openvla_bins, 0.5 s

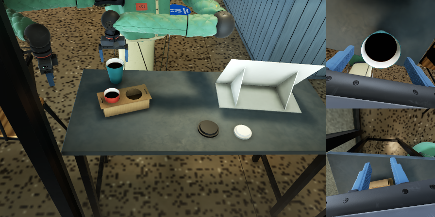R -475 -123 1101, -6 70 72, -33 -69 64, 41. L -245 -249 1306, -6 70 72, -99 3 -11, 110. Base. Camera 1765, 6 -70 -72

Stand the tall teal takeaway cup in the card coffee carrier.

128 128 128 128 128 128 96 126 146 145 128 127 129 201 128 128 128
